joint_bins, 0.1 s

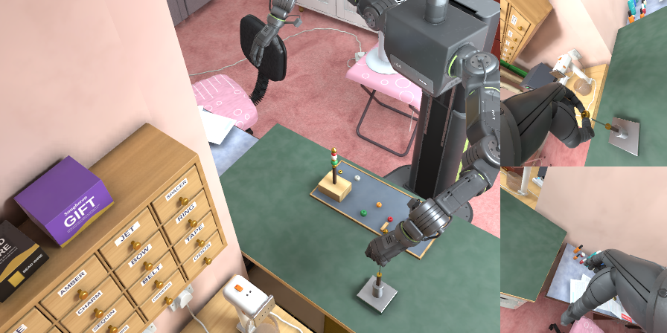R joints 0 107 13 121 89 -61 39, 456 -350 316, 0 0 -100, 100 0 0, 81, tips 13 -10 103, 18 89 104, 3 90 105, -11 90 102, -24 88 86. L joints 78 50 -54 47 86 -73 -36, 647 443 227, 0 0 -100, -89 45 0, 4, tips 15 -27 90, 15 -50 91, 5 -38 54, -8 -35 49, -18 -35 44. Torso joints 769. Base. Camera 1162 920 1433, -26 -60 -76, -83 53 -14

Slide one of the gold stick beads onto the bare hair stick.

128 128 128 128 128 128 128 255 128 128 128 128 128 128 128 128 128 128 128 128 128 128 128 127 126 128 125 128 130 126 0 128 128 128 128 128 128 128 128 128 128 128 128 128 128 128 128 128 128 128
